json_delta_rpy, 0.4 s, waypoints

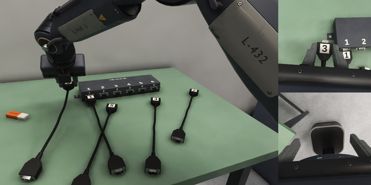R 445 5 222, 0 0 -100, 0 -100 0, 110. L 267 830 82, 48 37 -79, 61 -79 0, 33. Camera -190 401 346, 83 34 -44, 40 -92 5

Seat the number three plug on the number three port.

{"right": {"position": {"x": -0.1, "y": 0.2, "z": 0.1}, "rotation": {"roll": 0.1, "pitch": -0.1, "yaw": 0.0}}, "left": {"position": {"x": 77.2, "y": -141.5, "z": -11.9}, "rotation": {"roll": 0.0, "pitch": 0.1, "yaw": 6.5}, "grip": 0.20}}
